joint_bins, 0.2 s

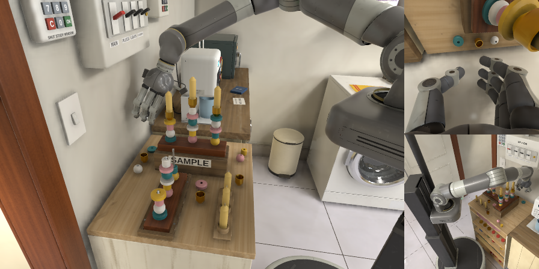R joints 13 67 54 79 -60 47 -93, 722 310 174, 16 36 -92, -60 77 20, 30, tips 0 -28 176, 30 25 178, 0 25 178, -30 26 178. Torso joints 892. Base. Camera -44 728 564, 65 -59 -48, -66 -75 2

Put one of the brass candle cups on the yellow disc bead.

121 147 128 110 129 137 99 51 128 128 128 128 128 128 128 128 128 128 128 128 128 128 128 128
